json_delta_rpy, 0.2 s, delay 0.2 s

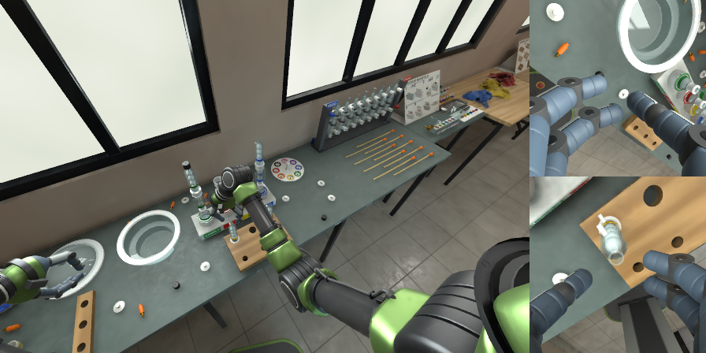R 574 37 966, -3 -9 -100, -16 -98 9, 41, tips 0 -30 146, 12 28 147, -12 29 147. L 389 429 1111, 37 -16 -91, 83 -38 41, 9, tips 0 16 145, 12 -17 147, -12 -2 144. Base. Camera 111 -13 1692, 66 -12 -74, -18 -98 0

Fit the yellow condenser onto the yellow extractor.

{}
